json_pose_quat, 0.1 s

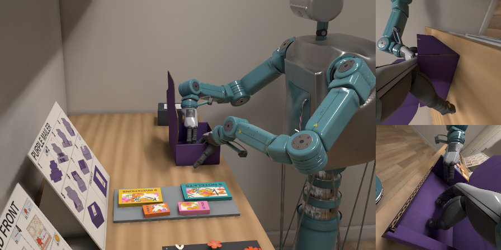R 498 -127 17, 0 0 -100, 17 98 0, 45, tips 15 17 124, 21 77 125, 4 78 125. L 515 30 26, 66 -7 -75, 5 100 -5, 45, tips 16 7 123, 21 -52 124, 4 -52 123. Base. Camera 763 1418 627, -15 -93 -32, -99 15 2
{"right": {"position": [0.498, -0.127, 0.017], "rotation": [0.001, 0.087, 0.996, -0.001], "gripper": 0.045, "thumb": [0.015, 0.017, 0.124], "index": [0.021, 0.077, 0.125], "middle": [0.004, 0.078, 0.125]}, "left": {"position": [0.515, 0.030, 0.026], "rotation": [0.355, 0.013, 0.934, -0.032], "gripper": 0.045, "thumb": [0.016, 0.007, 0.123], "index": [0.021, -0.052, 0.124], "middle": [0.004, -0.052, 0.123]}, "base": [0.000, 0.000, 0.000]}

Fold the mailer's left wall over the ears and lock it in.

{"right": {"position": [0.497, -0.129, 0.014], "rotation": [-0.004, 0.087, 0.996, -0.008], "gripper": 0.047, "thumb": [0.015, 0.015, 0.124], "index": [0.021, 0.079, 0.125], "middle": [0.005, 0.077, 0.125]}, "left": {"position": [0.517, 0.025, 0.037], "rotation": [0.351, 0.016, 0.936, -0.023], "gripper": 0.044, "thumb": [0.016, 0.007, 0.124], "index": [0.022, -0.052, 0.124], "middle": [0.004, -0.052, 0.122]}}
